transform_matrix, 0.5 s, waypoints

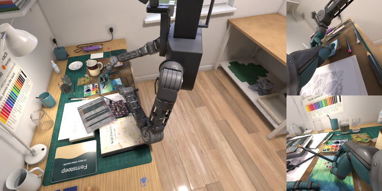R 582 -39 764, -27 65 -71, 92 38 -1, 0, tips 18 36 106, 19 53 107, 6 45 62, -10 44 56. L 425 -3 724, 19 -18 -97, -71 66 -26, 22, tips 55 -104 75, 23 -135 107, 4 -147 108, -15 -136 106. Base. Camera 23 804 1678, 18 -64 -75, -98 -22 -5
right matrix: -0.265 0.925 -0.274 0.582 0.655 0.381 0.653 -0.039 0.708 -0.006 -0.706 0.764; gripper: 0.000; thumb: 0.018 0.036 0.106; index: 0.019 0.053 0.107; middle: 0.006 0.045 0.062; ring: -0.010 0.044 0.056
left matrix: -0.683 -0.705 0.189 0.425 -0.730 0.660 -0.176 -0.003 0.000 -0.259 -0.966 0.724; gripper: 0.022; thumb: 0.055 -0.104 0.075; index: 0.023 -0.135 0.107; middle: 0.004 -0.147 0.108; ring: -0.015 -0.136 0.106
base: 0.000 0.000 0.000

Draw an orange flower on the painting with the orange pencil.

right matrix: -0.265 0.924 -0.275 0.577 0.653 0.382 0.654 -0.036 0.710 -0.006 -0.704 0.763; thumb: 0.019 0.050 0.099; index: 0.023 0.037 0.092; middle: 0.006 0.045 0.063
left matrix: -0.682 -0.717 0.145 0.420 -0.731 0.668 -0.140 0.000 0.003 -0.201 -0.980 0.712; gripper: 0.007; index: 0.023 -0.123 0.116; middle: 0.004 -0.144 0.111; ring: -0.015 -0.132 0.110
